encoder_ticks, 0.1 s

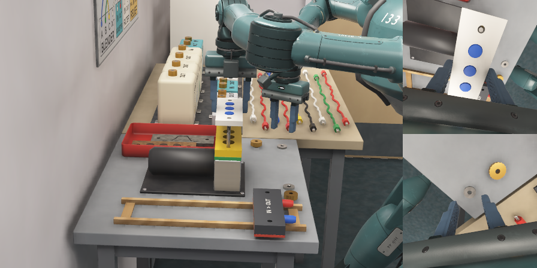R joints 85 73 -105 139 -106 78 8, 288 -256 60, 0 0 -100, 86 -51 0, 40. L joints 96 7 -91 88 -84 90 -10, 428 -44 174, 0 0 -100, -100 0 0, 57. Torso joints 393. Base. Camera 432 1359 626, 4 -94 -35, -100 -5 1
3021,2877,851,3627,845,2938,2144,40,3144,2132,1007,3049,1094,3067,1939,57,393,0,0,2048

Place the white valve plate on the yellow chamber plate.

3021,2877,851,3627,845,2938,2144,40,3135,2132,1001,3050,1086,3059,1940,47,393,0,0,2048
